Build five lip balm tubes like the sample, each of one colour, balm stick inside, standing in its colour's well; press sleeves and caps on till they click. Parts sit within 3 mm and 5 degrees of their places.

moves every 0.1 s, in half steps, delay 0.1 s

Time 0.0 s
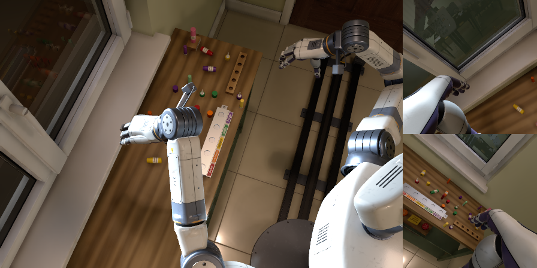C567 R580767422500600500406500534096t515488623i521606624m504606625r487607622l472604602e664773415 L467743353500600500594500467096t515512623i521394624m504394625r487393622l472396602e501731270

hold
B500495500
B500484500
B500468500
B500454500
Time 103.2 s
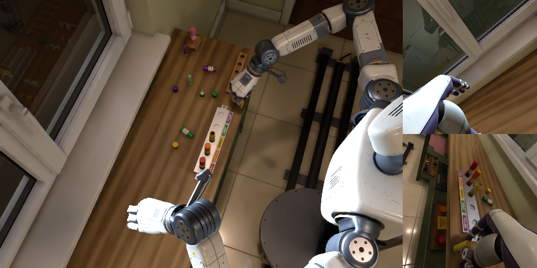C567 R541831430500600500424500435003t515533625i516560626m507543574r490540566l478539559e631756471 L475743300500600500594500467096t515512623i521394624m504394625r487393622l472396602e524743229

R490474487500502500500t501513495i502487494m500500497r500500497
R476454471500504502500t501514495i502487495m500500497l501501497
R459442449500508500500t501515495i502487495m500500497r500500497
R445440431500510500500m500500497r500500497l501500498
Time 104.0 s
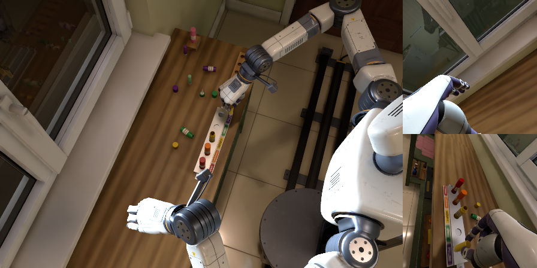C567 R528816413500600500419500442001t515535624i516558625m507544568r490540560l479540554e615752469 L475743300500600500594500467096t515512623i521394624m504394625r487393622l472396602e524743229

R433462416500512500500t502514496m500500497r500501497l500501498
R442476429500510502500
R457492447498506502500m500501497l500501499e438494474
R476506469e463496483
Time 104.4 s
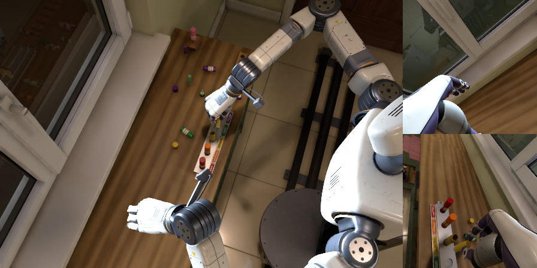C567 R514809396500600501414500449001t515535624i516558625m507544565r490541557l478541552e595749463 L475743300500600500594500467096t515512623i521394624m504394625r487393622l472396602e524743229

R490506487r500501499l500501499
hold
R500498500
Rr499501499
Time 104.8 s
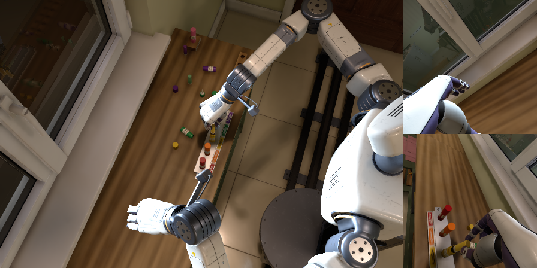C567 R512810393500600500414500449002t515535624i516558625m507545563r490542557l478542551e592749462 L475743300500600500594500467096t515512623i521394624m504394625r487393622l472396602e524743230

R500502500
R500508500
R500514500
R500518500
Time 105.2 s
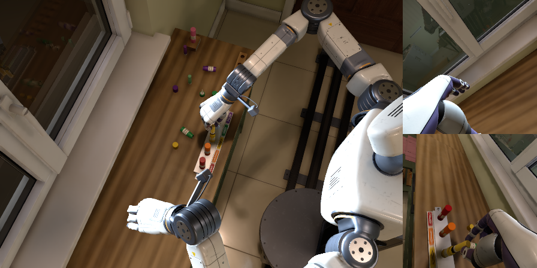C567 R512810393500600500414500449002t515535624i516558625m507545563r490542556l478542551e592749462 L475743300500600500594500467096t515512623i521394624m504394625r487393622l472396602e524743230

R500524500
R500540500
R500554500
R500556500
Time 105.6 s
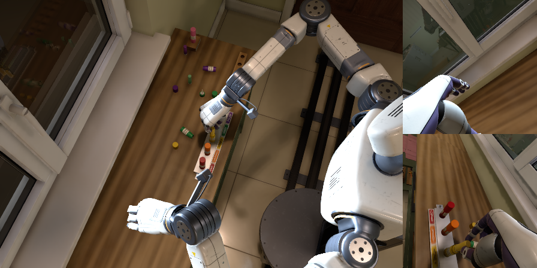C567 R512816393500600500414500449002t515535624i516558625m507545563r490542556l478542551e592751462 L475743300500600500594500467096t515512623i521394624m504394625r487393622l472396602e524743230

R500542500t501511497i502490497r500501500
R500526500t500504499i500496499r500501500
R500512500t500499500i500501500r500499500
Rt500497500i499503500r500499500
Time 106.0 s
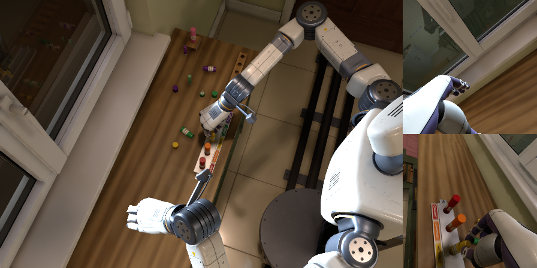C567 R512824393500600500414500449003t515534624i516559625m507545563r490543556l478542551e591756461 L475743300500600500594500467096t515512623i521394624m504394625r487393622l472396602e524743230

Rt500495500i499505500
Rt500494500i499506500m500501503r500499504l501498502
Rt500495500m500499504l501497503
Ri500502500m499499508r500499507l500499504
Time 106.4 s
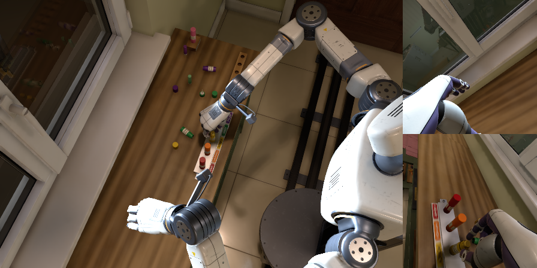C567 R512824393500600500414500449013t515528624i515566625m507545565r490541559l479540553e591756461 L475743300500600500594500467096t515512623i521394624m504394625r487393622l472396602e524743230

R496488501t500493500i500507500m499500505l500499503
R490470499m500501504r500500504
R465462494500502500500m500500502r500500502l500500502
R434470488500506500500m500500502r500500502l501500502e448480470
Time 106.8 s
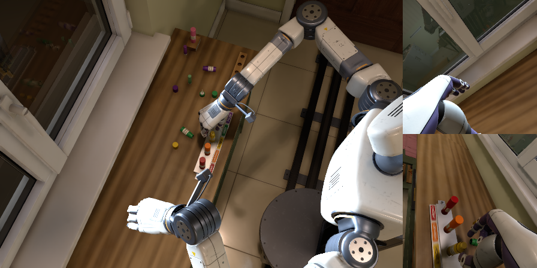C567 R511821393500600500414500449021t515522624i515572626m506545571r490540564l478539556e591755461 L475743300500600500594500467096t515512623i521394624m504394625r487393622l472396602e524743230

R399492483502508500500m500500502r500500502
R376516480502510500500m500500502l501500502
R378540480500510500500
R395556483500508500500l500500502
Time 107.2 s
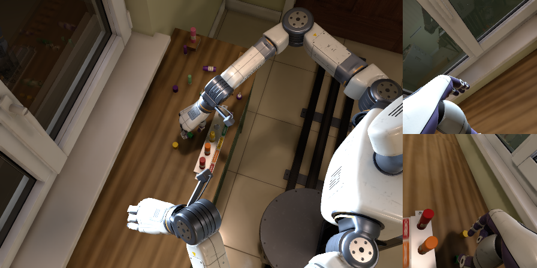C567 R488822389501600500411501455023t515521624i515573626m506544573r490540566l479539559e574756449 L475743300500600500594500467096t515512623i521394624m504394625r487393622l472396602e524743229

R426558489500506502500m500500501l500500501
R457554494500504502500
R482540498e488520481
Re497506494
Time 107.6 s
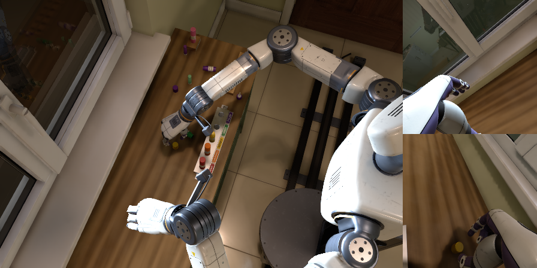C567 R478831388501600500410501457023t515521624i515573626m506544574r490540566l479539560e567761442 L475743300500600500594500467096t515512623i521394624m504394625r487393622l472396602e524743229

R498506500
hold
hold
R500516500
R500530500
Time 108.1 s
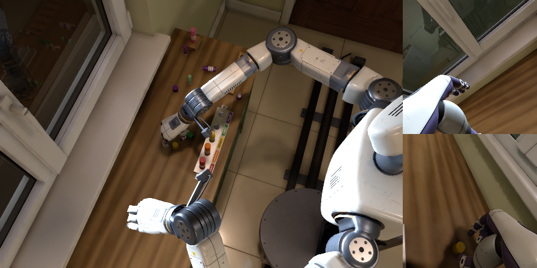C567 R478832388500600500410500457023t515521624i515573626m506544574r490540566l479539560e567762441 L475743300500600500594500467096t515512623i521394624m504394625r487393622l472396602e524743229

R500540500
R500536502t500505500i500494500
R500526502
R502514500t500505500i500494500
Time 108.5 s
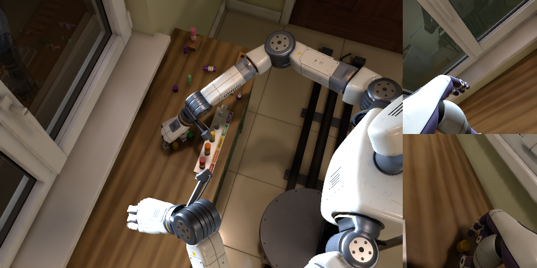C567 R478839388500600500410500457019t515523624i515570626m506544574r490540566l479539560e566766440 L475743300500600500594500467096t515512623i521394624m504394625r487393622l472396602e524743229

R500504498t500504500i500494500
Rt500504500i500494500
Rt500504500i501494500
R500500500t500504500i501494500
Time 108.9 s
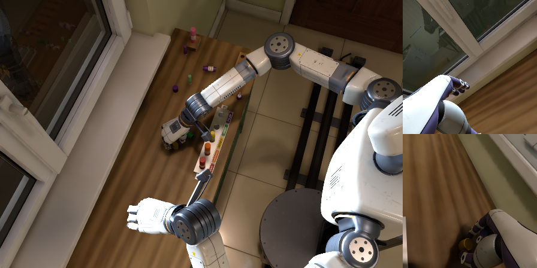C567 R478840388500600500410500457011t515528624i515564626m506544574r490540566l479539560e566767439 L475743300500600500594500467096t515512623i521394624m504394625r487393622l472396602e524743229

Rt500502499i500496499
R504490501t501509497i501490496m500500498r500500498l500500498
R512474502t502516495i503485494m500500497r500500497l501500497
R531452504500502500500t502518495i503484494e518466530
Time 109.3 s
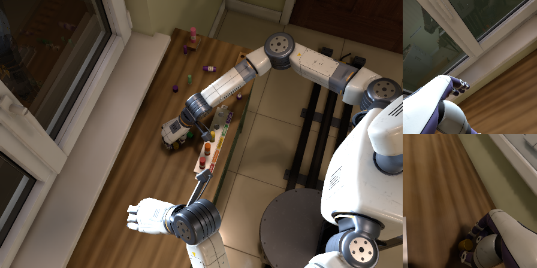C567 R478840388500600500410500457009t515528624i515561625m506544574r490540566l479539559e566767440 L475743300500600500594500467096t515512623i521394624m504394625r487393622l472396602e524743229

R554436509500506500500m500500497r500500497l501501497e539456549
R580428514500508500500m500500497r500500497e557450563
R603422517498508502500m500500497l500500498e576452573
R613430518498508500500m500500497r500500497l500500498
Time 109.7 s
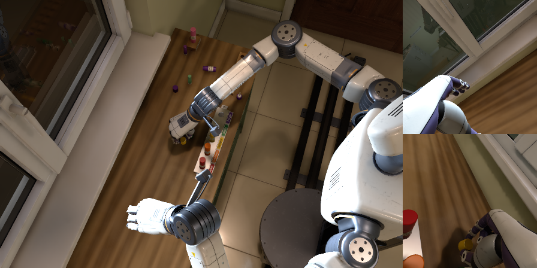C567 R487829389499600500408500460008t515530624i516560625m507544570r490540562l479540555e573759448 L475743300500600500594500467096t515512623i521394624m504394625r487393622l472396602e524743229

R607440516498508500500
R586462513m500500497r500501497l500501498
R562486510
R537502505500502498500t503517495m500500497r500501498l500501498
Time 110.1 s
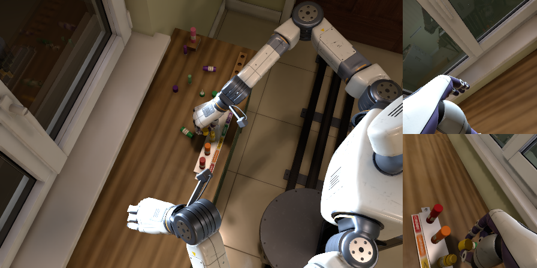C567 R507817393498600499406498465008t515530624i516560625m507544567r490540559l479540553e588753460 L475742300500600500594500467096t515512623i521394624m504394625r487393622l472396602e524743230

R518504502
hold
Ri502485495m500501498r500501499l500501499
hold
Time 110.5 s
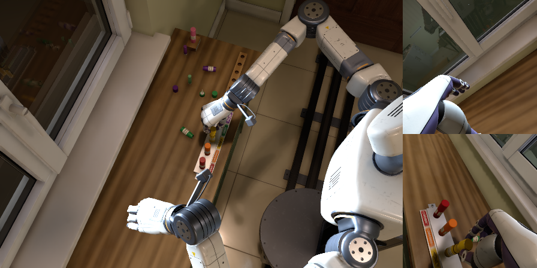C567 R512817393498600499406498466008t515530624i516560625m507544564r490541557l478541551e592754462 L475743300500600500594500467096t515512623i521394624m504394625r487393622l472396602e524743230

R498502500
R498512500504500499500r499501499
R498520498506500499500
R498522498
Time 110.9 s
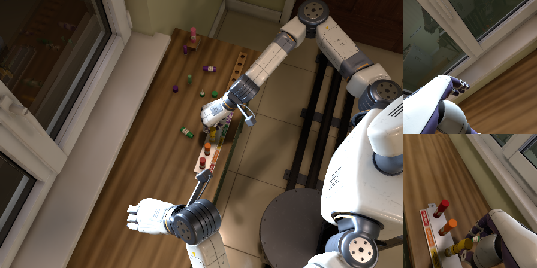C567 R512819393499600501406499466008t516530624i516561625m507545562r490542556l478542551e591754461 L475743300500600500594500467096t515512623i521394624m504394625r487393622l472396602e524743230

R498518500
R500518502
R502518500t502512496i502488496
R500514500t500504499i500496499
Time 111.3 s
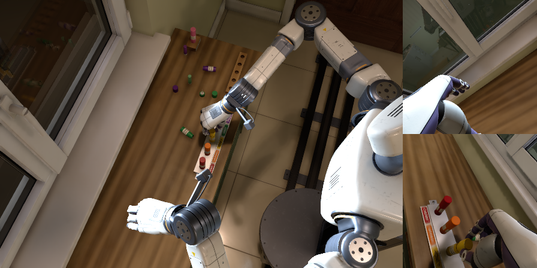C567 R511822393499600502406500465008t516530624i516561625m507545562r490543556l478542550e590756461 L475743300500600500594500467096t515512623i521394624m504394625r487393622l472396602e524743230

Rt500499500i500501500
R498502500t500497500i500503500
Rt500495500i500505500
Rt500493500i499508500m500499505r500500503l500498504
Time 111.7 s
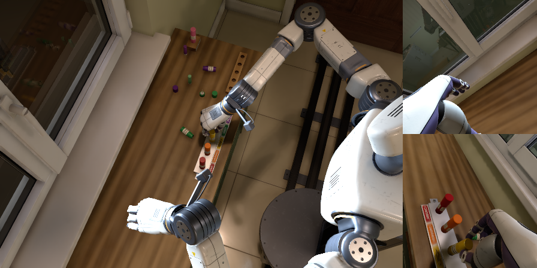C567 R511824393499600502406500466011t515528624i516563626m507545562r490543556l478542550e590757460 L475743300500600500594500467096t515512623i521394624m504394625r487393622l472396602e524743230

Rt500496500m500499506r500499504l500499503
Rt500499500m500500506r500498507l501498506
R504502498494502497500t500495500i500506500m500500506r500499504l501499502
R507504495483508494500m500500505r500501503l500500502
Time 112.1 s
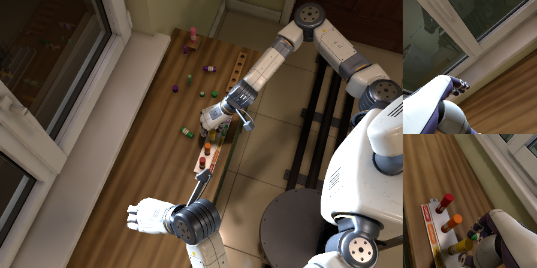C567 R511824393499600502406500466020t515523624i515571626m507544568r490541560l478540554e590757460 L475743300500600500594500467096t515512623i521394624m504394625r487393622l472396602e524743230

R511506494473514491500m499499505r500500502l500500502e519504510
R517506494464518490500
R521506493460518489500r500500502
R521504491462518491500r500500502l501500502
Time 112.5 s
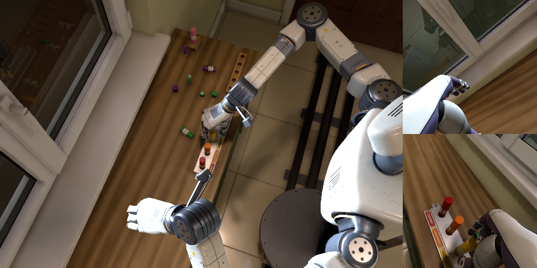C567 R514825392503599486404499473026t515518624i515575626m506544574r490541564l478540557e593758462 L475743300500600500594500467096t515512623i521394624m504394625r487393622l472396602e524743229

R515506492471514492500
R507512495r500499501
R504520498
R502522500
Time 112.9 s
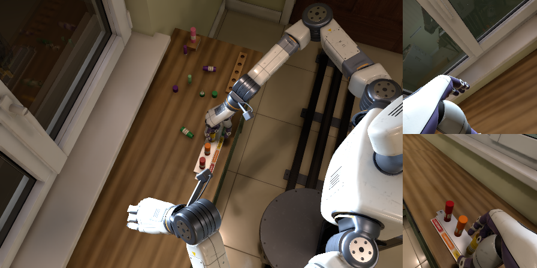C567 R517826389506594467402500482027t515518624i515576626m506543574r490541566l479540559e598761464 L475743300500600500594500467096t515512623i521394624m504394625r487393622l472396602e524743229

R502524500
R504532501m501500500
R504534501
R506534503m501500502
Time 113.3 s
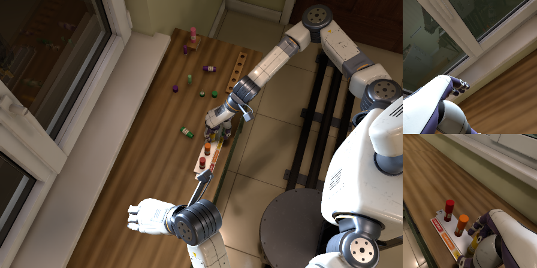C567 R516827389504594467402498482027t515518624i515576626m506544573r490540566l479540559e598763463 L475742300500600500594500467096t515512623i521394624m504394625r487393622l472396602e524743229

R508534503
R508534503
R508526501m500500503
R506512501
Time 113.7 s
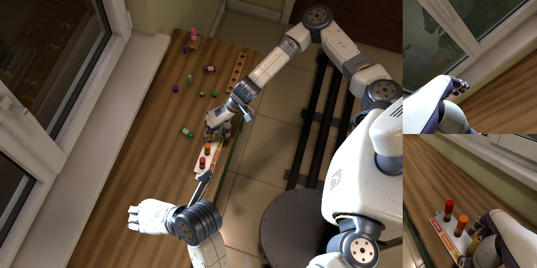C567 R516828389503594467402496482027t515518624i515576626m506544572r490540566l479540559e598763464 L475743299500600500594500467096t515512623i521394624m504394625r487393622l472396602e524743229

R506492501m500500504
R504468501
R502458500
R500466500m500500499
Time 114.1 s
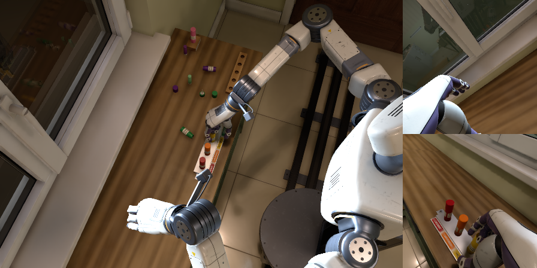C567 R517826389506594467402500482027t515518624i515576626m506544576r490540566l479540559e599762464 L475743300500600500594500467096t515512623i521394624m504394625r487393622l472396602e524743229

Rm500500498
hold
R498502500
hold
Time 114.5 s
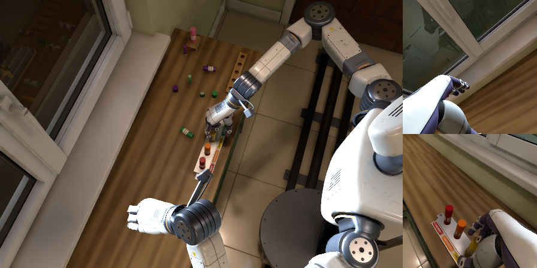C567 R517821389506594467402500482027t515518624i515576626m506544575r490540566l479540559e599760464 L475743300500600500594500467096t515512623i521394624m504394625r487393622l472396602e524743229

hold
R499484506500504500500t500502500i500497499e502488502
R496468519500508500500t500508499i500491498m500500498r500500498l500500499e509478505
R490462544502520500500t500503500i500497500m500500499r501500500l500499500
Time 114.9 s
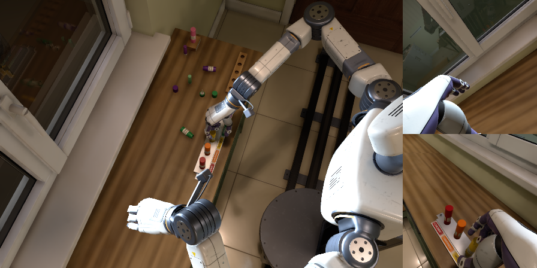C567 R517821390506594467402500483026t515518624i515575625m506544575r490540566l479540559e599759464 L475743300500600500594500467096t515512623i521394624m504394625r487393622l472396602e524743229

R486470566504530498500t500507499i500493499m500500498r500500498l500500498
R481484587506542497500t500501500i500500501m500500501r500500501l500500501
R478494596508550497500t500498501i500502501
R478504596508556497500
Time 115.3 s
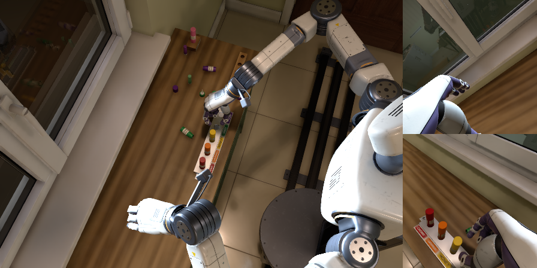C567 R513815403500595468400502505017t515525624i515569625m507543573r490540565l478539559e605756467 L475743300500600500594500467096t515512623i521394624m504394625r487393622l472396602e524743229

R480508591508556499500
R479514589508558499500e504502501
R479518589508556497500e496504499
R479524589510556497500e490504497
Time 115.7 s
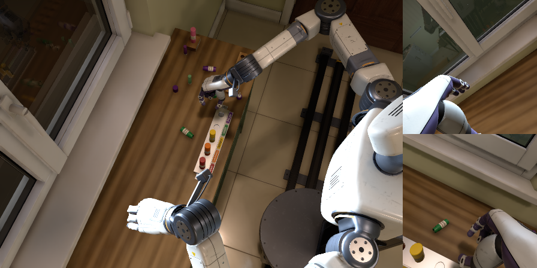C567 R510816419491596474407502537022t515521625i515572626m506544574r490540566l478539560e607757467 L475743300500600500594500467096t515512623i521394624m504394625r487393622l472396602e524743229

R480530591510554497500
R480536581508548497500
R483540569506538497500
R488542548504526499500
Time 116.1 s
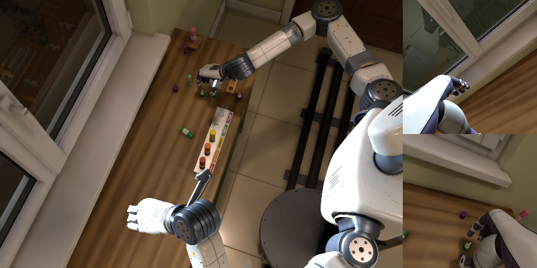C567 R505822438485598484428501570022t515521625i515572626m506544574r490540566l478539560e603759466 L475743300500600500594500467096t515512623i521394624m504394625r487393622l472396602e524743229

R494540529504514499500
R498526512502506500500
hold
hold
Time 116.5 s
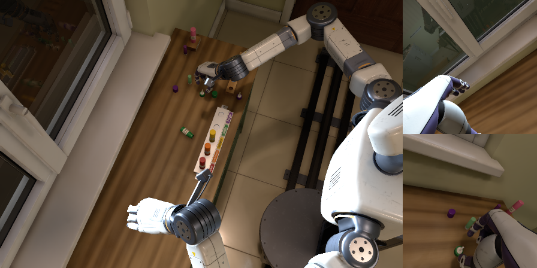C567 R504829444484598487435500576022t515521625i515572626m506544574r490540566l478539560e602762465 L475743300500600500594500467096t515512623i521394624m504394625r487393622l472396602e524743229

hold
R500518498
R500536498
R500550498e493516495
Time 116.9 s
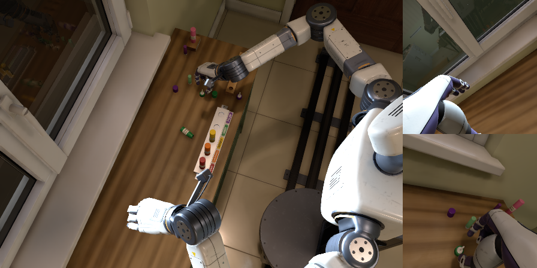C567 R504830444484598487435500576022t515521625i515572626m506544574r490540566l478539560e601762465 L475743300500600500594500467096t515512623i521394624m504394625r487393622l472396602e524743229

R500548500e489514493
R500540500
R500532500t500507500i500494500
R500518500
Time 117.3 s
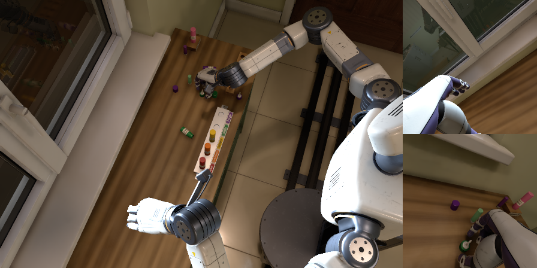C567 R504839444485598487435500576022t515521625i515572626m506544574r490540566l478539560e600765464 L475743300500600500594500467096t515512623i521394624m504394625r487393622l472396602e524743229

R500510500t500506500i500493500
Rt500506500i500493500
Rt500505500i500494500
Rt500505500i501493500
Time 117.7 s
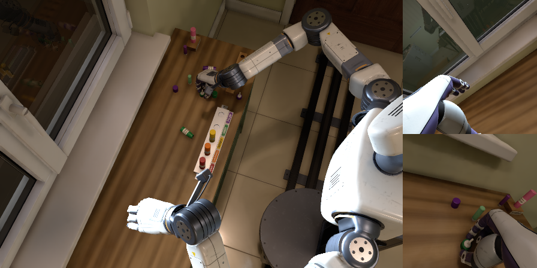C567 R504841444484598487435500576009t515530625i515563626m507544574r490540566l478539560e600766463 L475743300500600500594500467096t515512623i521394624m504394625r487393622l472396602e524743229

Rt500504498i501494498
Rt501509497i502489496m500500498r500500498l501500498
R501492494t501515495i502485494m500500497r500500497
R506478483500496500500m500500497l501500497
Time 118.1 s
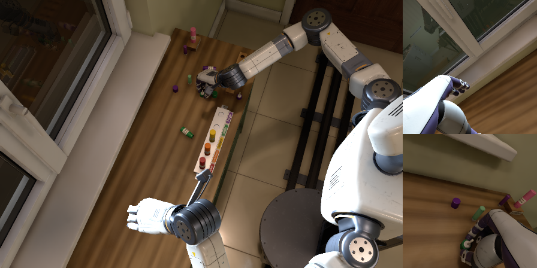C567 R504841444484598487435500576008t515530624i516561625m507544573r490540565l479539559e600766463 L475743300500600500594500467096t515512623i521394624m504394625r487393622l472396602e524743229

R513466462500490502500t502516495m500500497r500500497
R524466434500482502500m500500497r500500497l501500498
R533474409500474500500t502515496m500500497r500500497l500500498
R538484392500468500500e502496502
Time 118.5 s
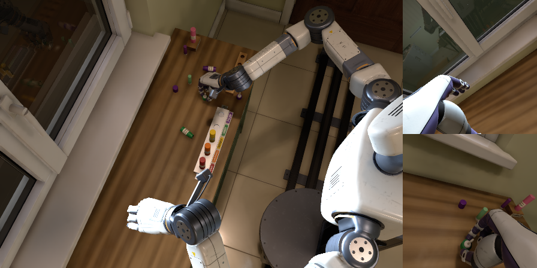C567 R507835434484598485429499571007t515530624i516561625m507544569r490540561l479539556e601765464 L475743300500600500594500467096t515512623i521394624m504394625r487393622l472396602e524743229

R538492392502466500500m500500497r500500497l500500498e494496499
R537496396500468502500e489500495
R531500413500476500500m500500497r500501497l500501498
R524502434500484500500
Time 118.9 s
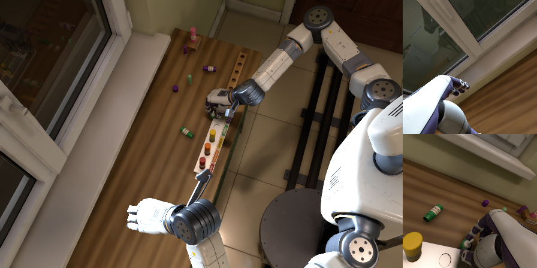C567 R514833414487598483416498554007t515530624i516561625m507544566r490540559l479540554e601765464 L475743300500600500594500467096t515512623i521394624m504394625r487393622l472396602e524743229

R515504458m500500497l500501498
R506502481500496500500
Rm500501498r499501499l500501499
hold
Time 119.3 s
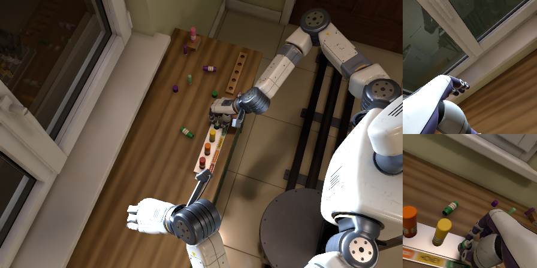C567 R517834407488598483413498549007t515530624i516561625m507545563r490541557l478541551e598766463 L475743300500600500594500467096t515512623i521394624m504394625r487393622l472396602e524743229

hold
R500510500498500498500r500502499
R498520500498500496500
R500522500
R500516500t501511497i502489497
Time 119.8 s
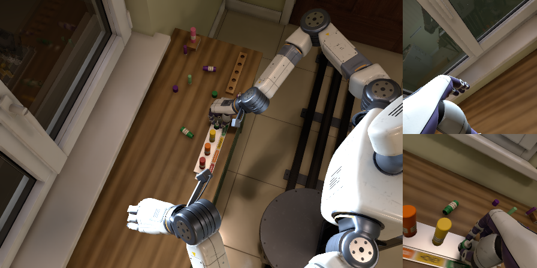C567 R517836407489598482413499550008t515530624i516561625m507545562r490543556l478541551e598767463 L475743300500600500594500467096t515512623i521394624m504394625r487393622l472396602e524743229

R500510500t500504499i500496499r500499500
R500506500t500499500i500501500
Rt500497500i499503500
Rt500495500i500505500
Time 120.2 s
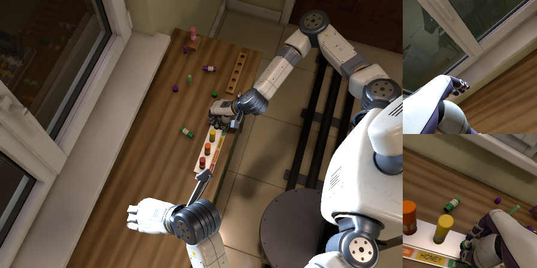C567 R517838407490598482413500549009t515529624i515562626m507545562r490542556l478542551e598768462 L475743300500600500594500467096t515512623i521394624m504394625r487393622l472396602e524743229

Rt500493500i500508500m500499505r500499504l500499501
Rt500492500i500508499m500499504l501498505
Ri500507499m499499508r500499507l500499504
Rt500498500m499499507r500499505l500499503
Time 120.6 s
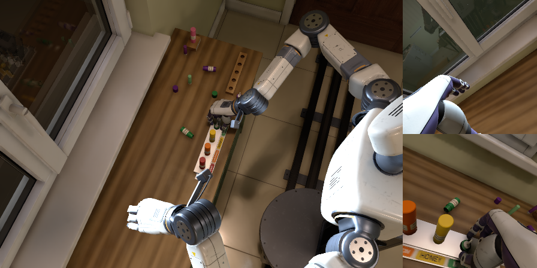C567 R517838407490598482413500549018t515524624i515569625m507544566r490541559l478540553e598768462 L475743300500600500594500467096t515512623i521394624m504394625r487393622l472396602e524743229

R498490500t500498500i500506500m500500506r500499505l500500502
R498470500t500499500i500502501m500500502r500500502
R494452499506490501500i500500501m500500502r500500502l501500502
R491448495512476502500m500500501e497462506
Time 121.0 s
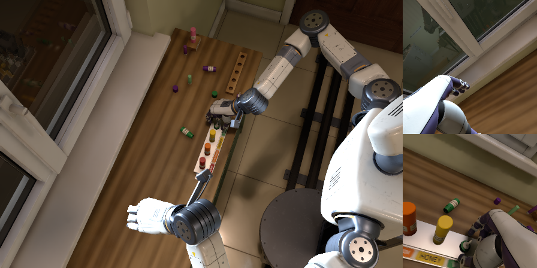C567 R516835407490598482413500549024t515520624i515575625m506543573r490540565l478540557e598766463 L475743300500600500594500467096t515512623i521394624m504394625r487393622l472396602e524743229

R487450492519462504500t500503500l501499502
R483454492523454503500t500508499i500494499m500500499r500500499l500500501
R477462491525450503500t500503500i500496500m500501500r499500500l500500501
R468472490527450505500t500499500i500499500m500500501r500500501l500500501
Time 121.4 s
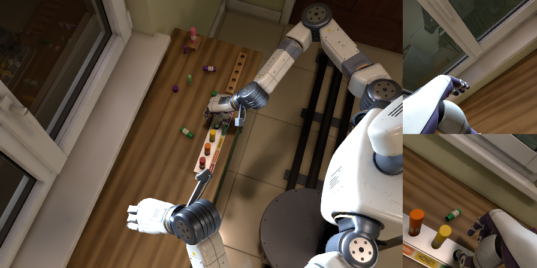C567 R514826406491599491405494529020t515523624i515573625m506543574r490540566l479539559e597760464 L475743300500600500594500467096t515512623i521394624m504394625r487393622l472396602e524743229

R464482489527450505500r500500501
R462494487527450505500
R462502487525450505500e472480487
R464508487525450505500t500499500e470478486
